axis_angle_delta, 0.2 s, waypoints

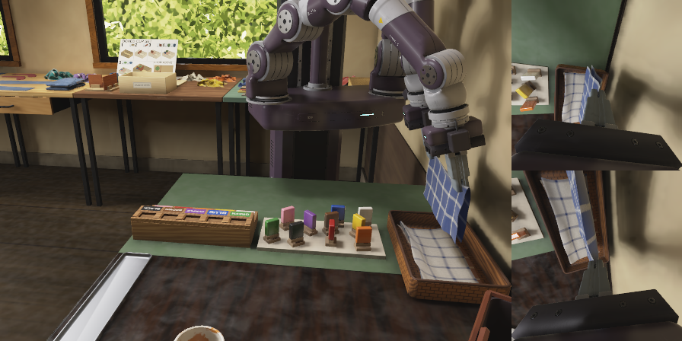R 560 71 206, 16 24 -96, 29 91 28, 2. L 376 134 206, 9 26 -96, 32 91 28, 2. Base. Camera 1214 -479 525, -91 20 -36, 21 98 0

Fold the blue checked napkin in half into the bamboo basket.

right position: 1.7 1.0 0.0; rotation: 0.84 -0.55 0.00 2.6; gripper: 0.1
left position: 1.8 1.0 0.0; rotation: 0.92 -0.38 0.00 2.5; gripper: 0.3
base: 0.0 0.0 0.0
